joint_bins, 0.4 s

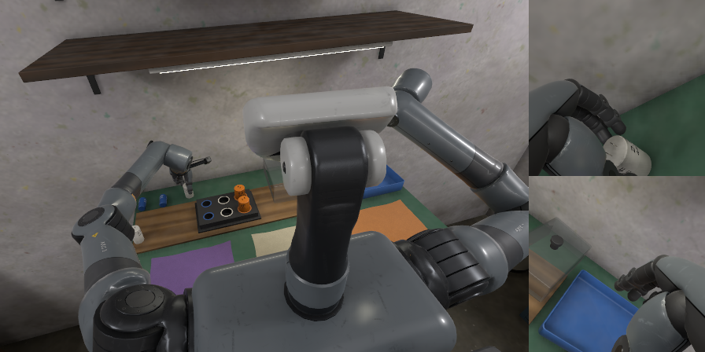R joints 15 78 15 129 75 -91 39, 499 -344 291, 0 0 -100, 100 0 0, 96, tips 17 -13 122, 29 106 124, 6 107 125, -18 107 121. L joints 68 40 -57 50 -129 59 -137, 768 194 51, 1 0 -100, -97 -26 -1, 42, tips 17 -17 123, 26 -76 125, 6 -76 125, -13 -40 66. Torso joints 588. Base. Camera -110 88 715, 78 -18 -61, -25 -97 -4

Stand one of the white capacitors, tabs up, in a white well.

128 128 128 128 128 128 128 255 128 128 128 128 128 128 128 128 128 128 128 128 128 128 128 128 128 128 128 71 128 126 128 127 134 128 128 134 128 128 128 128 128 128 128 128
